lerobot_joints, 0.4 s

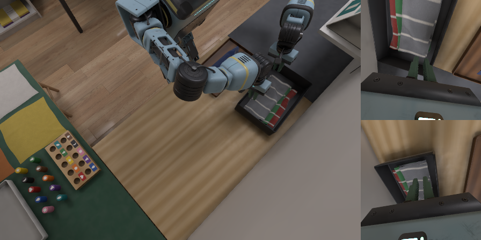R joints 127 19 -111 99 -94 67 -12, 522 -48 123, 23 3 -97, -97 -6 -23, 13. L joints 104 37 -83 109 70 -90 -16, 509 153 124, 22 2 -98, -97 -5 -22, 13. Torso joints 428. Base. Camera 592 -583 1004, -24 23 -94, 70 72 0
{"right_j1.pos": 126.6, "right_j2.pos": 18.5, "right_j3.pos": -111.5, "right_j4.pos": 98.7, "right_j5.pos": -94.4, "right_j6.pos": 67.1, "right_j7.pos": -12.5, "right_grip.pos": 12, "left_j1.pos": 103.7, "left_j2.pos": 37.4, "left_j3.pos": -83.0, "left_j4.pos": 109.0, "left_j5.pos": 70.0, "left_j6.pos": -90.0, "left_j7.pos": -16.4, "left_grip.pos": 12, "t1.pos": 428.0, "forward.pos": 0.0, "left.pos": 0.0, "turn_left.pos": 0.0}

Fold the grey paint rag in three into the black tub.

{"right_j1.pos": 131.3, "right_j2.pos": 21.0, "right_j3.pos": -111.4, "right_j4.pos": 104.6, "right_j5.pos": -93.2, "right_j6.pos": 68.3, "right_j7.pos": -10.0, "right_grip.pos": 46, "left_j1.pos": 106.0, "left_j2.pos": 38.5, "left_j3.pos": -81.2, "left_j4.pos": 113.6, "left_j5.pos": 71.8, "left_j6.pos": -92.4, "left_j7.pos": -13.5, "left_grip.pos": 46, "t1.pos": 426.9, "forward.pos": 0.0, "left.pos": 0.0, "turn_left.pos": 0.0}
